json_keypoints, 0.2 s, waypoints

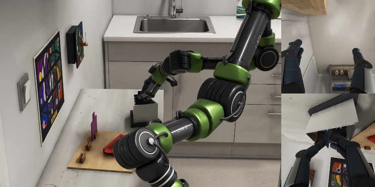R 499 -165 108, 58 0 -81, -25 95 -18, 8, tips 0 -13 145, 12 12 147, -12 12 147. L 308 719 128, 0 0 -100, -100 0 0, 126, tips 0 75 145, 12 -74 147, -12 -74 147. Base. Camera 236 1572 823, 14 -92 -37, -99 -15 0
{"right": {"points": [429.3, -165.0, 205.6, 502.6, -178.5, 110.5, 495.6, -152.0, 105.4], "thumb": [0.0, -12.9, 144.9], "index": [11.5, 12.0, 147.0], "middle": [-11.5, 12.4, 147.0]}, "left": {"points": [308.6, 719.3, 247.5, 235.3, 719.2, 127.7, 381.4, 719.1, 127.4], "thumb": [0.0, 75.2, 145.4], "index": [11.5, -74.1, 146.5], "middle": [-11.5, -74.1, 146.5]}, "base": [0.0, 0.0, 0.000]}

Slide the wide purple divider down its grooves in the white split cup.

{"right": {"points": [429.9, -162.5, 218.1, 503.5, -177.1, 123.2, 495.9, -148.4, 117.7], "thumb": [0.0, -15.4, 145.9], "index": [11.5, 14.5, 147.0], "middle": [-11.5, 14.4, 146.9]}, "left": {"points": [308.5, 719.3, 247.7, 235.3, 719.0, 127.8, 381.4, 719.0, 127.5]}, "base": [0.0, -0.1, 0.000]}
